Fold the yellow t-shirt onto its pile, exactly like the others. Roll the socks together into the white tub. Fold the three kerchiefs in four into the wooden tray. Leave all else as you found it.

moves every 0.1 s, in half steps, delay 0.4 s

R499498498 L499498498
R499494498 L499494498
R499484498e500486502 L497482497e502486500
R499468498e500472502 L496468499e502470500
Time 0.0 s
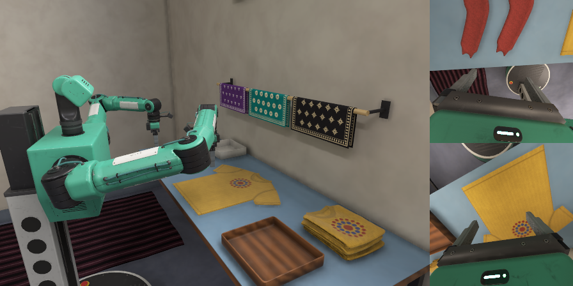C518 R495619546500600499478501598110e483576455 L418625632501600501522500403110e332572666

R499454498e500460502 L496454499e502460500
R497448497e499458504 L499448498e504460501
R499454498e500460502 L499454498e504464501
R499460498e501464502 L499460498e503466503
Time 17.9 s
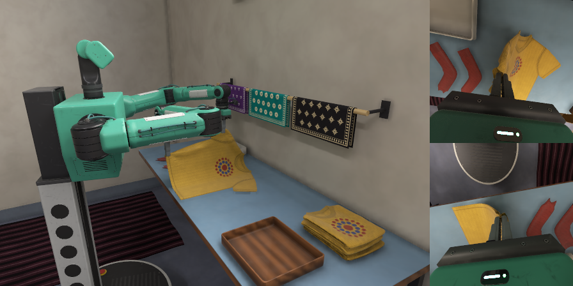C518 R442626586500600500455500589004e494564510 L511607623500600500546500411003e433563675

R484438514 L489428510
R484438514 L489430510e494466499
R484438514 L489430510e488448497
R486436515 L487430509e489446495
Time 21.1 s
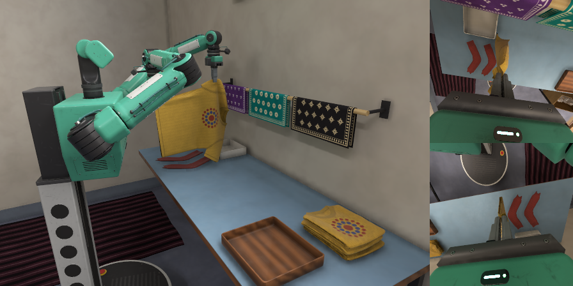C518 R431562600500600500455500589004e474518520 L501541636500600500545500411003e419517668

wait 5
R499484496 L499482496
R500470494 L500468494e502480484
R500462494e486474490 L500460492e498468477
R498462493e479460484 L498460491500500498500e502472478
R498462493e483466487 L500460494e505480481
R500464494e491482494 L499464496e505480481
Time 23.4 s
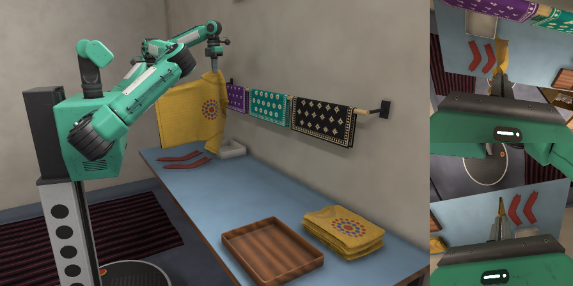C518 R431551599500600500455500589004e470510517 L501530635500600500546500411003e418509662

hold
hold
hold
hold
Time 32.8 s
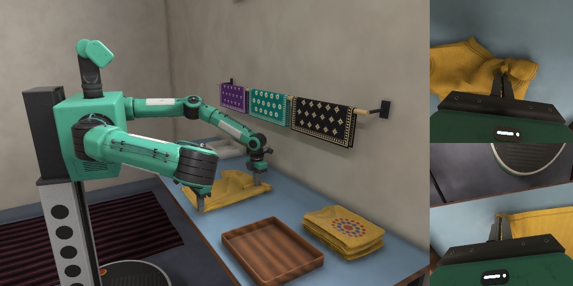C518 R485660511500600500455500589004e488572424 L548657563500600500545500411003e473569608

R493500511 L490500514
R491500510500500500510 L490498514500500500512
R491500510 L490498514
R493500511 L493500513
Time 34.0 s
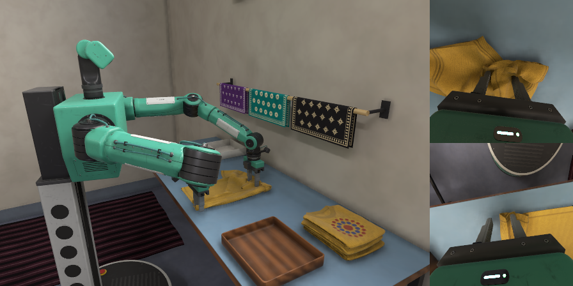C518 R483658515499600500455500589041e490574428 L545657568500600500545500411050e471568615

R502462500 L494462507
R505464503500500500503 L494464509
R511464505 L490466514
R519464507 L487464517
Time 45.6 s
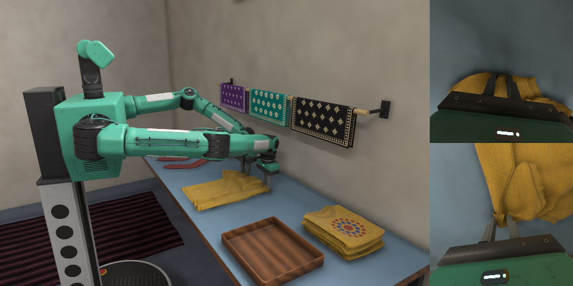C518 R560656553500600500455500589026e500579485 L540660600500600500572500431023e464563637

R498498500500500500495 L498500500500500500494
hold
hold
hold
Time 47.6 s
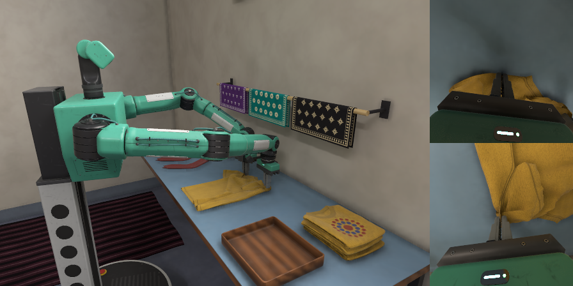C518 R560656553500600500454500589004e500579485 L540660600500600500572500431003e464563637

R497454495 L488446499500510500500
R498452493 L486444498500510500500e492470508
R494450492 L485440496500510500500e490464508
R486444488 L477438492500510500500e489466510
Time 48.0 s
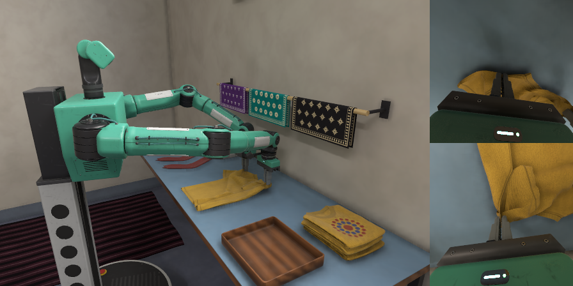C518 R560651553500600500454500589004e500576484 L539652600500600500567500426003e463559639

R477440486 L469436490500510502500e484464513
R471434482 L464432489500510502500
R462430480 L458428485500510500500
R456428478 L453430484500510500500
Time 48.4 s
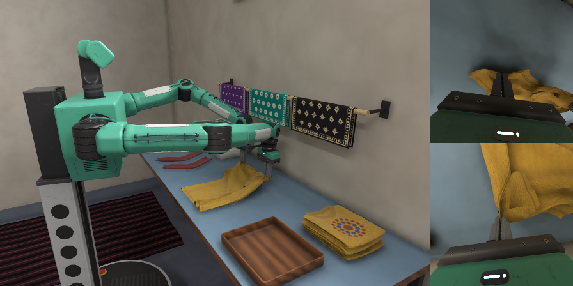C518 R559641552500600500455500589004e501571481 L536640600500600500562500421003e460552642

R453426475e496454460 L449428483500510502500
R451426475 L445428480500508502500
R447426474 L445428480500508500500e472454511
R446426476 L445430480500510500500e472460511
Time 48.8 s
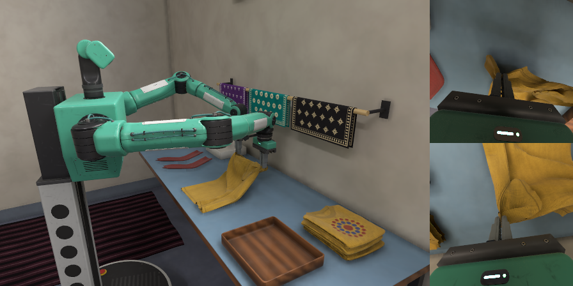C518 R553627548500600500455500589004e501563472 L528626597501600500556500417003e455542646

R449428474 L447430480500510502500e473464510
R451432475 L449432481500510502500e475466508
R452436477 L451434483e475468508
R454436478 L451436481e476468506
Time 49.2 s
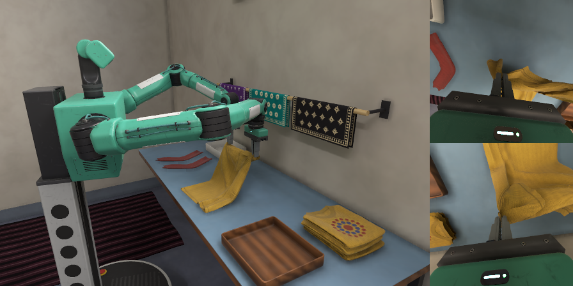C518 R543612543500600500455500589004e499553462 L517612593501600500550500414003e448532651

R454438478 L451438481e476470504
R454438478 L453438482e475470502
R454440478 L452438479e475472502
R454440478 L452438477e477472500
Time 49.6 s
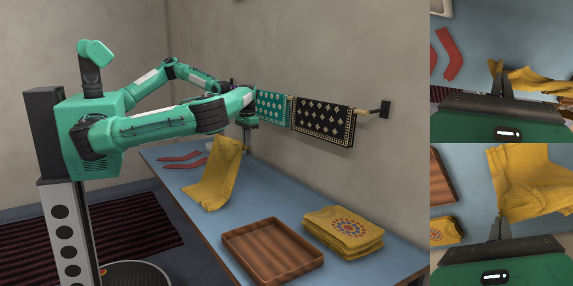C518 R533598538500600501455500589004e496545453 L507598590500600500546500411003e442524653

R452440477 L452440479e477472500
R450442477 L452440479e476472498
R450442477 L452442479e476474498
R450442477 L450440477e476474496
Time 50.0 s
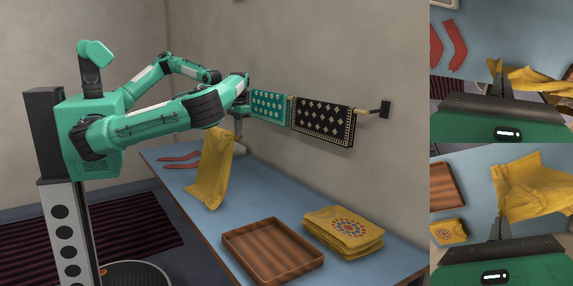C518 R524585534500600501455500589004e493539447 L497585586500600500546500411003e435517654

R450442477498500501500 L450442477e476474496
R450444477 L450442477e476474496
R448444476 L448444476e477474494
R448446476 L448444476498500501500e477474494
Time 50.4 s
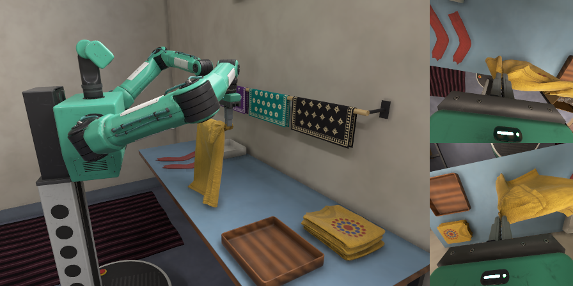C518 R514573529500600501455500589004e489533441 L487573581500600500546500411003e429510654

R449446474 L449444474
R446446476 L449446474
R446448476 L449446474
R450452477 L452450477
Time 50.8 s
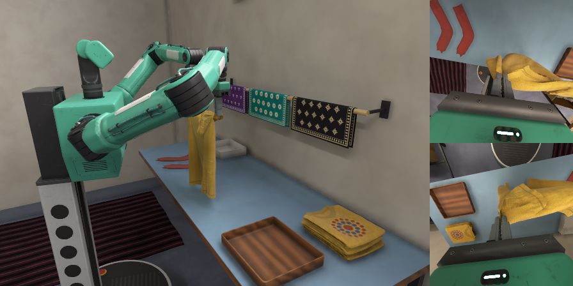C518 R505563525500600500455500589004e485528437 L478563577500600501546500411003e424504653

R467470485 L469468486
L487488495
hold
hold
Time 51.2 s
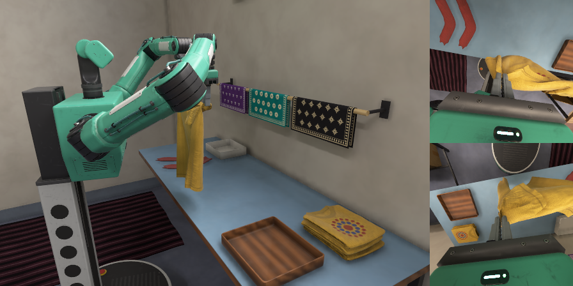C518 R493551519500600500455500589004e481523432 L466550571500600500546500411003e418499652

hold
hold
R494496499 L494498500
R494496499 L494498500
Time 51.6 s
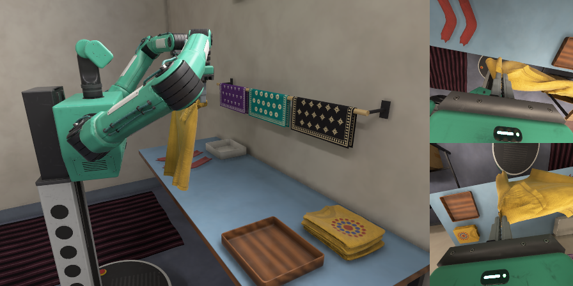C518 R491548518500600500455500589004e479522431 L464548570500600500546500411003e417497651

hold
hold
hold
hold
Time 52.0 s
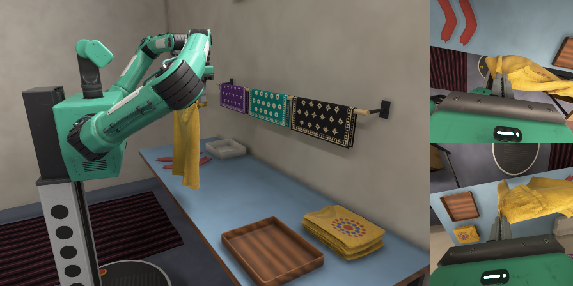C518 R490548518500600500455500589004e479522431 L464548570500600500546500411003e417497651

hold
hold
hold
hold
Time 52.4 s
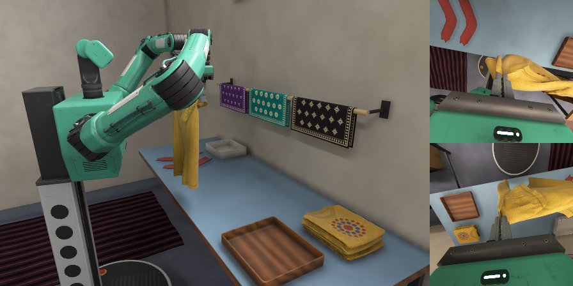C518 R490548518500600500455500589004e479521431 L464547570500600500546500411003e417497651

hold
hold
hold
hold
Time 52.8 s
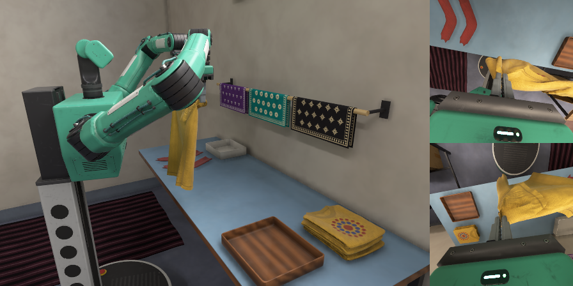C518 R490548518500600500455500589004e479521431 L464547570500600500546500411003e417497651

hold
hold
hold
hold
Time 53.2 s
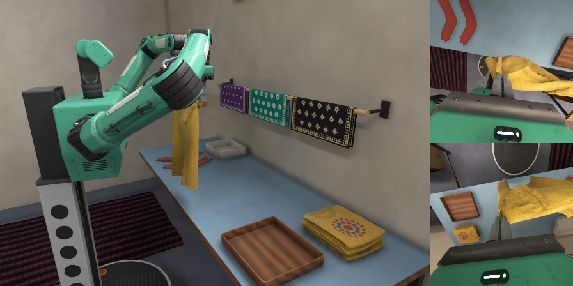C518 R490548518500600500455500589004e479521431 L464547570500600500546500411003e417497651

hold
hold
hold
hold
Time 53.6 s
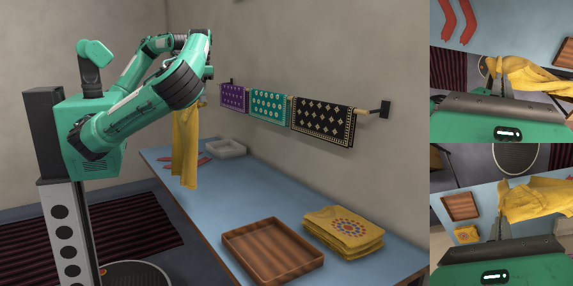C518 R490548518500600500455500589004e479521431 L464547570500600500546500411003e417497651

hold
hold
hold
hold
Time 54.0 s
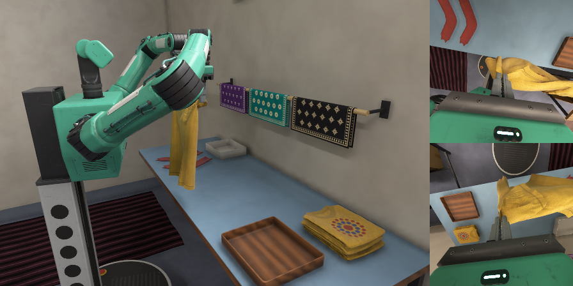C518 R490548518500600500455500589004e479521431 L464547570500600500546500411003e417497651

hold
hold
hold
hold
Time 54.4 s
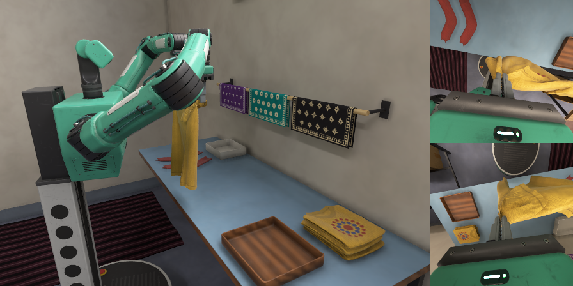C518 R490548518500600500455500589004e479521431 L464548570500600500546500411003e417497651

hold
hold
hold
hold
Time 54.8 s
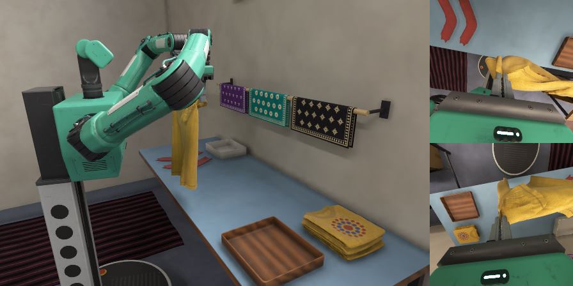C518 R490548518500600500455500589004e479521431 L464547570500600500546500411003e417497651

hold
hold
R474520489e492506482 L474514489e495494497
R452542477e488514466 L452528477
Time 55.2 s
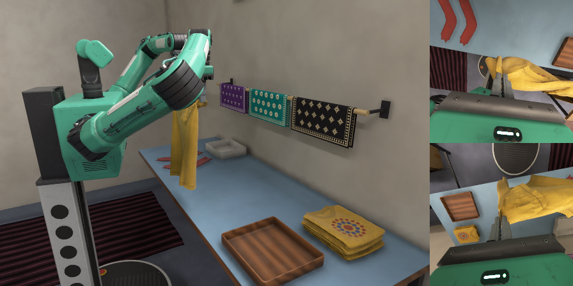C518 R490548518500600500455500589004e479521431 L464547570500600500546500411003e417497651

R447550472e491520465 L447532474
R458546479e495522472 L456530478
R474546489e499520481 L472534487
R487542495 L487534495
R500536502 L500532502
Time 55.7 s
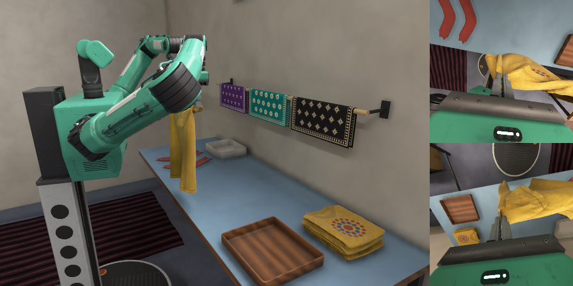C518 R486553516500600500455500589004e478523427 L459551568500600500546500411003e415496650

R511532507 L511530507
R523530514 L521528514
R532528519 L532528521
R540528523 L539532524
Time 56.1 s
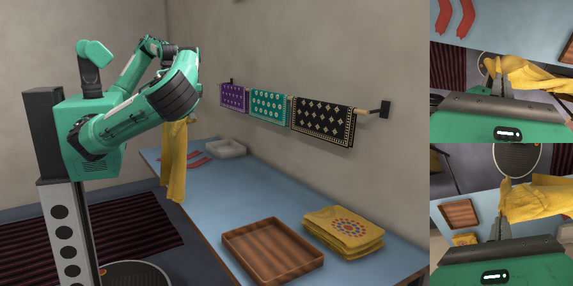C518 R480562512500600500455500589004e477527422 L453558565500600500546500411003e415496650

R542530523e517510521 L542534523
R540536523 L540536523
R540538521 L540538523e519518505
R542542523 L540540523
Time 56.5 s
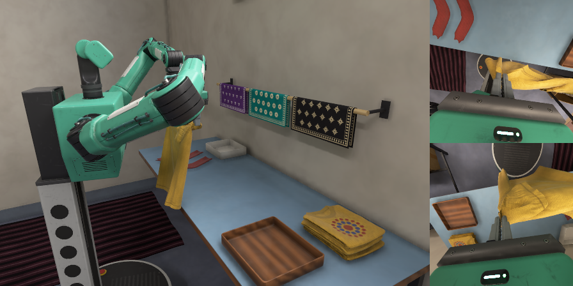C518 R486570515499600500455500589004e480530424 L459565568500600500546500411003e419499652

R545544524 L544544524
R547550525 L547550526
R549552527 L547550526
R549552527 L547552526
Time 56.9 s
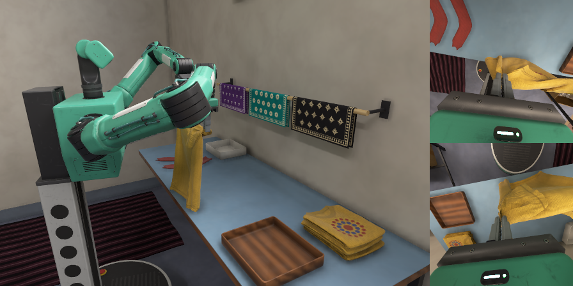C518 R495578520499600500455500589004e484533428 L468573572500600499546500411003e423504653

R549552527 L547552526e527528501
R549554527 L549554527502502499500
R549554525e519524532 L549554527
R549554525e518524534 L549554527
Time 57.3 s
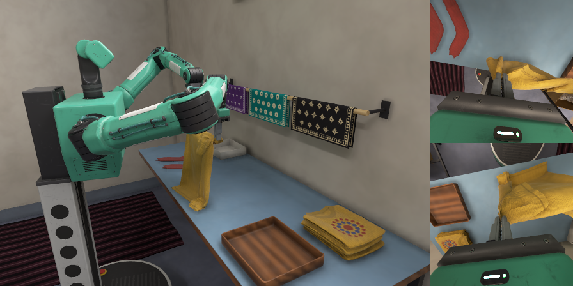C518 R505589525499600500455500589004e488539434 L479584578499600499546500411003e428510655

R547552525e518526536 L549554527
R547552525 L547554526500496498500
R547552525 L547556526500492498500
R547554526 L549556527500492500500
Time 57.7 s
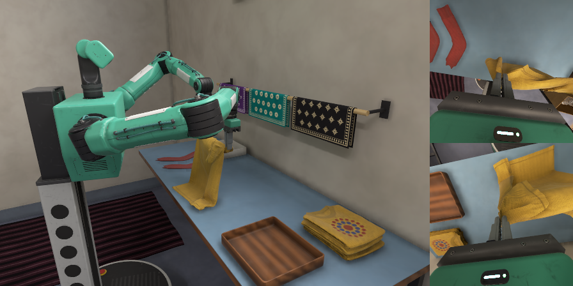C518 R515599530499600499455500589004e493544441 L488594583500600500545500411003e434516655

R547556525 L549558527500494500500
R547556525 L549560527500494498500e532538488
R547556525502500499500 L549560527500492498500e530538487
R547556525 L549560527500492498500e533542486
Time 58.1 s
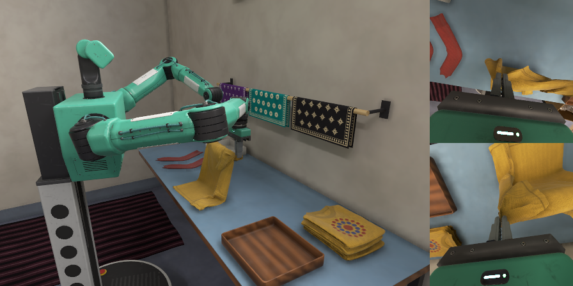C518 R527612536499600499455500589004e496550448 L500607589500600500548500412003e439524655

R545554524 L549560525500492498500
R544552524 L547558525500492498500
R540550521 L545556524500492500500
R536546520 L542554523500492500500
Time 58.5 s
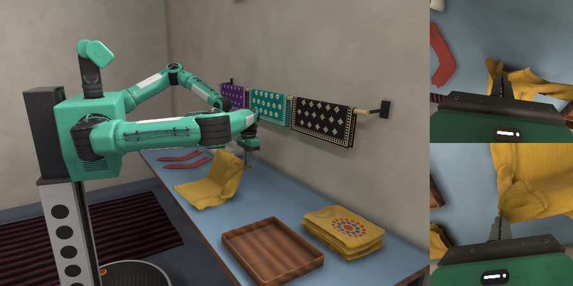C518 R537625542499600500454500589004e499557457 L511621595500600500553500415003e445531654

R535544517 L538552522502492499500
R531542516 L534548519502490499500e524538479
R528536513 L533546517500490498500e525534475
R526534513 L533544517500488498500e522540479
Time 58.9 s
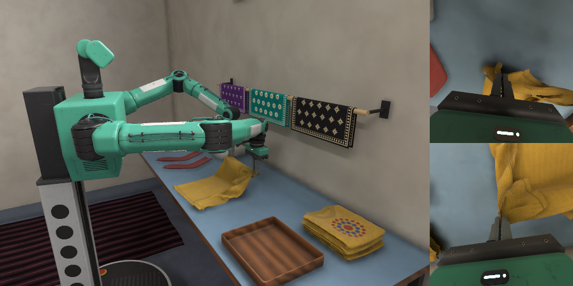C518 R547636547499600500454500589004e501564466 L522633600499600499558500418003e451541652

R524534512 L530542518500488498500
R521532514 L529540516500488500500e519552484
R520530511 L528538513500488500500e516560487
R518528509 L526538513500488498500
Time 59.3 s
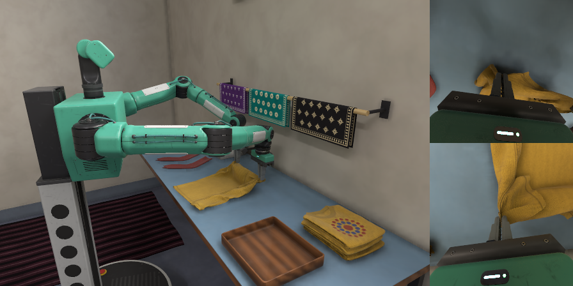C518 R553645550499600500454500589004e501571474 L530644604500600500563500423003e456549648

R515524508 L522536512500490498500
R509512504 L513520507500494498500
R500504500500500498500
hold
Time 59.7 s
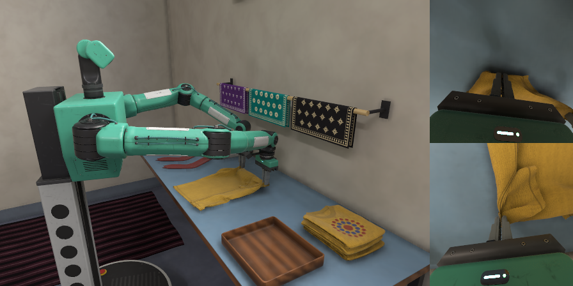C518 R558653553499600500454500589004e500576482 L536653607499600500570500429003e459558646

R497496497
hold
hold
R500498498 L500498498500498500500
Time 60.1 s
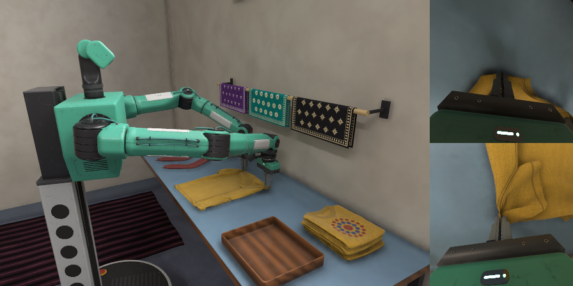C518 R560655554500600500454500589004e500578486 L539657609500600500573500431003e460563644

R500498498 L502498499
hold
hold
hold
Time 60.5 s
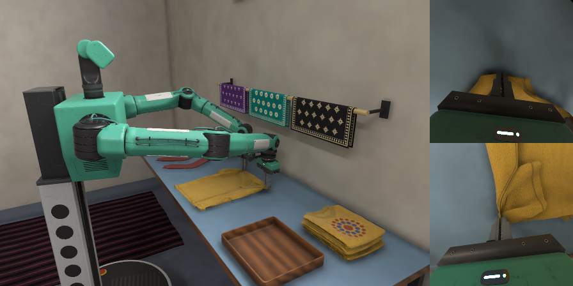C518 R560655554500600500454500589004e500578485 L539657609500600500573500431003e460563644

R502498492500500500514
R503498486500500500527
R504498485
R503494486
R501484490500504500500
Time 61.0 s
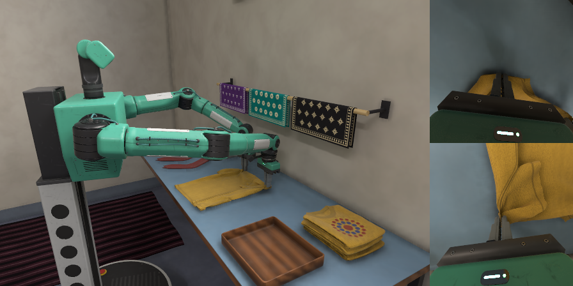C518 R561655554500600500454500589004e500579486 L539657609500600500573500432003e460564644

R497474495500508500500
R494468499500510500500
R495466497500512500500
R495470495500520500500
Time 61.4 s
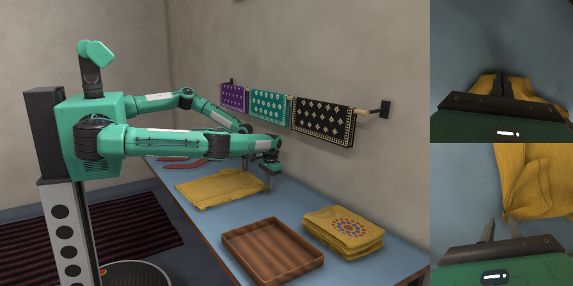C518 R562655551500600500455500589031e500578484 L539657609500600500573500432003e460564644

R495476495500532500500
R497480497500538500500
R497480497500538500500
R497480497500538500500
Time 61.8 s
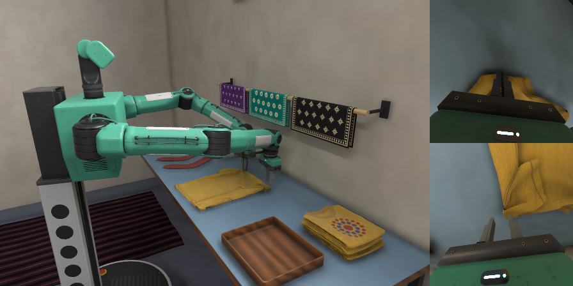C518 R562649550500600500462500593031e500575482 L539657609500600500573500432003e460564644

R497480497500538500500
R497482497500538500500
R497486497500538500500
R497486497500538500500e500490508
